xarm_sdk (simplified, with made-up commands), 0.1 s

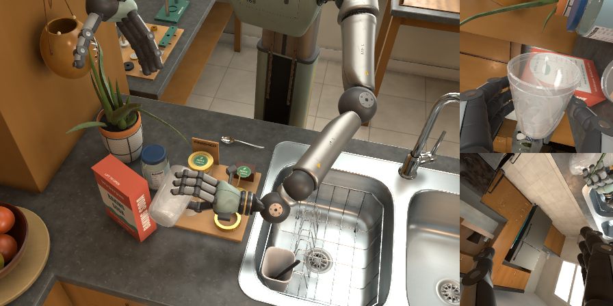R 790 -31 541, 62 47 -62, -78 45 -44, 126, tips 0 -75 145, 23 74 147, 0 74 147, -23 74 147. L 763 54 161, 33 -94 9, -9 -12 -99, 75, tips 0 52 145, 23 -41 147, 0 -41 147, -23 -40 147. Base. Camera 1320 467 1062, -60 -30 -74, -45 89 0
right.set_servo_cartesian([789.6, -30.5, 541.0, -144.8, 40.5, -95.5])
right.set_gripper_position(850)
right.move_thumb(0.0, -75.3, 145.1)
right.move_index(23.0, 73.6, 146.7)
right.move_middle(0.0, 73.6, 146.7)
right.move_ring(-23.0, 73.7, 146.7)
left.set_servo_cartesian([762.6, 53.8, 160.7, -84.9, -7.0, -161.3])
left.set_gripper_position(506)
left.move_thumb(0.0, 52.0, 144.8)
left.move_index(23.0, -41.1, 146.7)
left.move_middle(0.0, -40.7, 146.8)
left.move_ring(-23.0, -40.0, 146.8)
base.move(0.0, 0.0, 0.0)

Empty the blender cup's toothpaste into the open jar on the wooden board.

right.set_servo_cartesian([789.4, -30.6, 541.0, -144.8, 40.4, -95.5])
left.set_servo_cartesian([762.2, 53.4, 161.3, -84.5, -5.7, -161.3])
left.set_gripper_position(405)
left.move_thumb(0.0, 26.8, 142.9)
left.move_index(23.0, -26.9, 145.3)
left.move_middle(0.0, -26.6, 145.3)
left.move_ring(-23.0, -26.0, 145.3)
base.move(0.0, -0.1, 0.0)
